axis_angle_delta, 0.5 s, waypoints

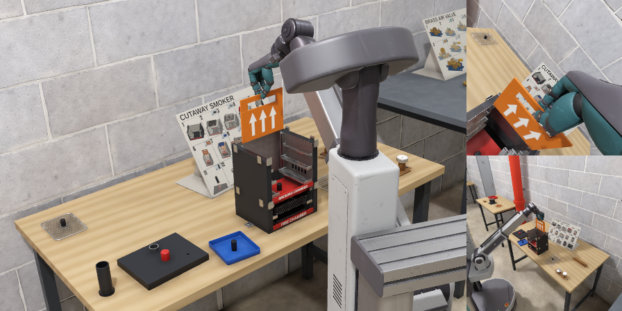R 728 117 382, 7 1 -100, 78 62 6, 0, tips 16 40 121, 20 56 121, 4 52 123, -13 49 120, -28 50 106. Base. Camera -898 577 959, 89 -20 -41, -24 -97 -6

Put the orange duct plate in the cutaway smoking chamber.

position: -0.2 0.6 -1.1; rotation: -0.88 -0.47 0.00 2.7; thumb: 0.3 2.2 -1.2; index: 0.0 -1.3 -0.5; middle: 0.1 -0.8 -0.4; ring: 0.0 0.0 0.0
base: 0.0 0.0 0.0
